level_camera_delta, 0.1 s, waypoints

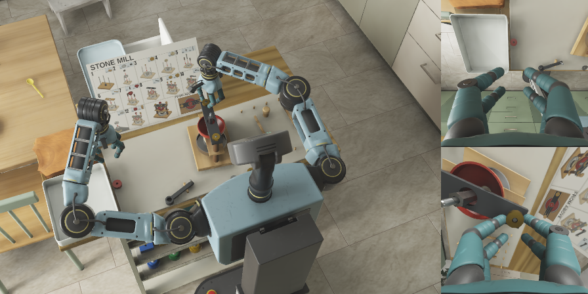R -29 1459 1172, 0 100 0, -63 0 78, 24, tips 18 -19 131, 19 21 131, -19 19 131, -19 -19 131. L -347 1349 868, 1 100 0, 93 -1 37, 31, tips 19 23 131, 19 -24 131, -19 -24 131, -19 24 131. Base. Camera 1649, 0 83 55, 100 -1 0

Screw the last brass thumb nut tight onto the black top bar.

R502500496500528500483t500509496i500484494m500486495r500516494 L500500500500500500501t500500500i500500500m500500500r500500500
